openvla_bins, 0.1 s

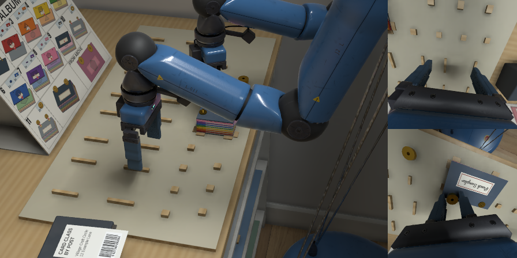R 39 -99 1521, 2 79 61, 26 58 -77, 32. L -99 38 1306, 2 79 61, -31 59 -75, 94. Base. Camera 918, -2 -79 -61

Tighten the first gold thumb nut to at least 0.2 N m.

128 128 128 128 93 101 87 128 128 128 128 128 128 255 128 128 128
